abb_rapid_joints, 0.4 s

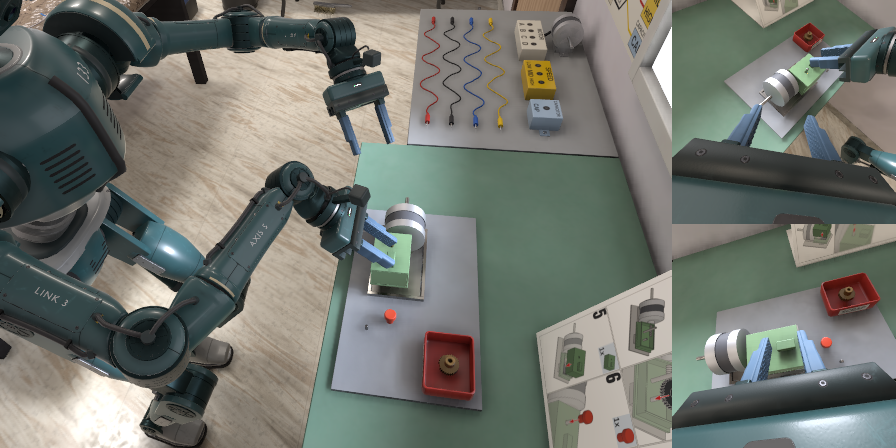R joints 70 14 -80 89 25 -80 -105, 597 1 877, 74 1 -67, 2 -100 0, 37. L joints 54 55 -45 101 -92 63 -21, 544 201 943, 41 -59 -70, -82 -57 0, 60. Torso joints 331. Base. Camera 635 -497 1531, -16 63 -76, 98 18 -5
T_ROB_R: MoveAbsJ [69.7,13.5,-80.3,89.1,24.6,-80.0,-105.5], vmax, fine, tool0;
T_ROB_R: g_MoveTo 36.8;
T_ROB_L: MoveAbsJ [54.2,55.2,-45.3,101.0,-91.8,63.3,-21.0], vmax, fine, tool0;
T_ROB_L: g_MoveTo 60.1;
Set_torso [330.5];
Set_base [0.0,0.0,0.0];

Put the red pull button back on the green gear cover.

T_ROB_R: MoveAbsJ [70.0,23.2,-79.3,96.7,29.4,-72.2,-114.1], vmax, fine, tool0;
T_ROB_R: g_MoveTo 32.9;
Set_base [-0.1,0.0,0.0];
